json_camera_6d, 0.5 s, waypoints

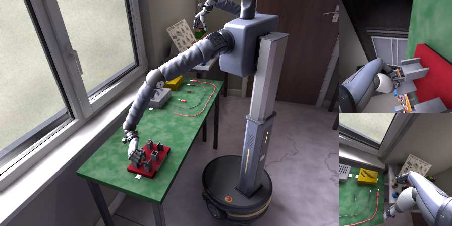R 226 -628 1647, 8 83 54, -62 -38 68, 96, tips 15 -12 123, 21 106 124, 4 106 125, -13 107 122, -28 104 102. L -124 257 1122, 75 66 -5, 45 -46 77, 0, tips 17 -38 124, 18 -52 126, 7 -45 62, -10 -43 56, -22 -42 51. Base. Camera 892, -8 -83 -55
{"right": {"position": [0.226, -0.628, 1.647], "rotation": [-0.779, 0.394, -0.487, -0.621, -0.385, 0.682], "gripper": 0.096, "thumb": [0.015, -0.012, 0.123], "index": [0.021, 0.106, 0.124], "middle": [0.004, 0.106, 0.125], "ring": [-0.013, 0.107, 0.122], "little": [-0.028, 0.104, 0.102]}, "left": {"position": [-0.124, 0.257, 1.122], "rotation": [-0.485, 0.595, 0.641, 0.451, -0.458, 0.766], "gripper": 0.000, "thumb": [0.017, -0.038, 0.124], "index": [0.018, -0.052, 0.126], "middle": [0.007, -0.045, 0.062], "ring": [-0.010, -0.043, 0.056], "little": [-0.022, -0.042, 0.051]}, "base": [0.000, 0.000, 0.000]}

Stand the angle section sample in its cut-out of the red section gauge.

{"right": {"position": [0.226, -0.628, 1.647], "rotation": [-0.779, 0.394, -0.487, -0.621, -0.385, 0.682], "gripper": 0.096, "thumb": [0.015, -0.012, 0.123], "index": [0.021, 0.106, 0.124], "middle": [0.004, 0.106, 0.125], "ring": [-0.013, 0.107, 0.122], "little": [-0.028, 0.104, 0.102]}, "left": {"position": [-0.124, 0.262, 1.125], "rotation": [-0.486, 0.595, 0.640, 0.451, -0.457, 0.767], "gripper": 0.000, "thumb": [0.020, -0.050, 0.120], "index": [0.019, -0.041, 0.121], "middle": [0.007, -0.045, 0.062], "ring": [-0.011, -0.042, 0.056], "little": [-0.022, -0.042, 0.051]}, "base": [0.000, 0.000, 0.000]}
